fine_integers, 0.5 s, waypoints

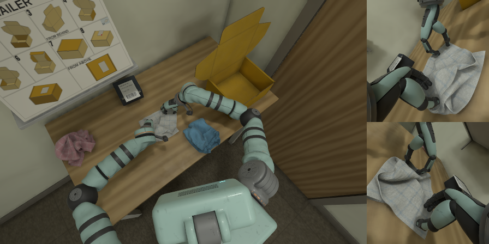R 591 -222 16, 0 0 -100, 63 77 0, 29, tips 13 19 105, 18 60 105, 4 60 105. L 558 -86 22, 0 0 -100, -89 46 0, 29, tips 13 -18 104, 18 -60 105, 3 -60 105. Base. Camera 196 24 897, 32 -28 -91, -60 -80 3
59093,-22157,1581,10534,29567,19,2927,1279,1852,10466,1763,6045,10527,351,6032,10516,55810,-8636,2185,16299,-26845,34,2905,1283,-1847,10429,1769,-6005,10495,321,-6020,10491,0,0,0

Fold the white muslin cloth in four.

59005,-22212,1245,10537,29570,11,2952,1292,1816,10471,1763,6061,10551,370,6063,10518,55811,-8647,1965,16325,-26828,18,2978,1293,-1791,10380,1766,-6023,10497,320,-6012,10490,-1,10,1
